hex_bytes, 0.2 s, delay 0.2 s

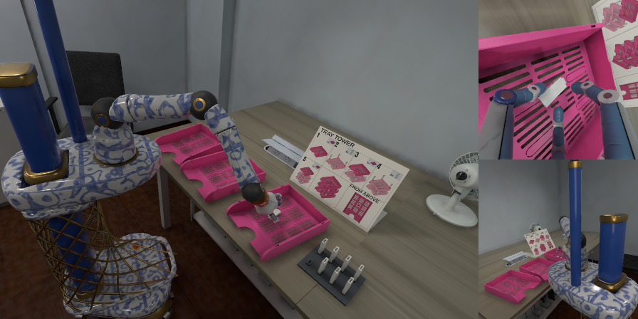R 215 779 805, 46 76 46, 88 -32 -35, 47, tips 0 -31 147, 28 16 147, -27 16 147. Base. Camera 822, 5 56 83, 100 -10 0

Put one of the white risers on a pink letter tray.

7CD7E2844800800800AE280081B7FC7ED7F38008107F1800800800800
